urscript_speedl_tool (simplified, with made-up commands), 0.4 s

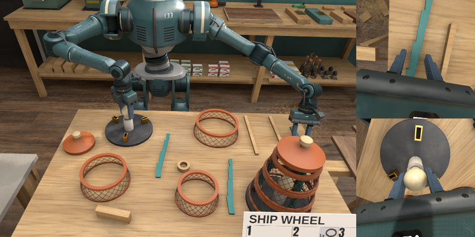R -203 670 847, 1 100 0, 74 -1 -67, 44. L 536 739 784, -5 94 -33, -99 -1 12, 42. Base. Camera 766, 1 63 77, 100 -2 0

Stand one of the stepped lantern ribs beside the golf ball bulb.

right: speedl(in_tool([0.001, 0.000, 0.001, 0.00, 0.00, 2.01]), a=5)
right: rq_move(161)
left: speedl(in_tool([-0.002, -0.001, 0.023, 0.00, 0.01, -0.01]), a=5)
left: rq_move(255)
set_base([0.000, 0.000, 0.000])
